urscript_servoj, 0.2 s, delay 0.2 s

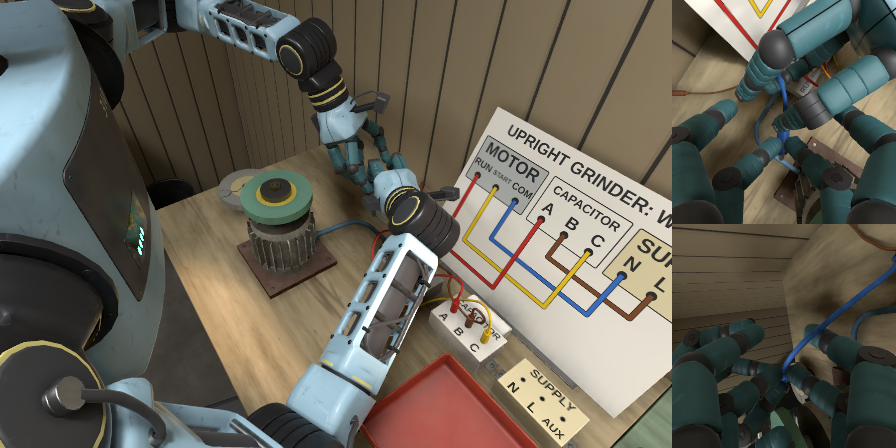R joints 23 1 -38 91 59 -58 132, 466 163 984, 16 90 -41, -5 -41 -91, 30, tips 19 -23 131, 19 23 131, -19 9 128, -19 -8 128. L joints 70 71 -79 129 71 -62 107, 442 176 1001, 33 -31 -89, -68 -73 -1, 72, tips 19 44 131, 19 -45 131, -19 -9 133, -19 8 134. Torso joints 763. Base. Camera 216 -342 1453, 22 66 -72, 95 -33 -2
servoj([0.3961, 0.0112, -0.6581, 1.5846, 1.0254, -1.0061, 2.3119]) # right
rq_move(187) # right
set_thumb([0.019, -0.023, 0.131]) # right
set_index([0.019, 0.023, 0.131]) # right
set_middle([-0.019, 0.009, 0.128]) # right
set_ring([-0.019, -0.008, 0.128]) # right
servoj([1.2152, 1.2323, -1.3826, 2.2578, 1.2427, -1.0792, 1.8727]) # left
rq_move(90) # left
set_thumb([0.019, 0.044, 0.131]) # left
set_index([0.019, -0.045, 0.131]) # left
set_middle([-0.019, -0.009, 0.133]) # left
set_ring([-0.019, 0.008, 0.134]) # left
set_torso([0.763])
set_base([0.000, 0.000, 0.0000])

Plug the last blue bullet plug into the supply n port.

servoj([0.3937, 0.0402, -0.6412, 1.6197, 1.0343, -1.0251, 2.3145]) # right
rq_move(188) # right
set_middle([-0.019, -0.005, 0.120]) # right
set_ring([-0.019, 0.006, 0.120]) # right
servoj([1.2711, 1.3275, -1.3129, 2.2915, 1.3849, -1.1431, 1.7632]) # left
rq_move(169) # left
set_thumb([0.019, 0.027, 0.131]) # left
set_index([0.019, -0.026, 0.131]) # left
set_middle([-0.019, -0.005, 0.131]) # left
set_ring([-0.019, 0.000, 0.131]) # left
set_base([0.000, 0.000, -0.0003])
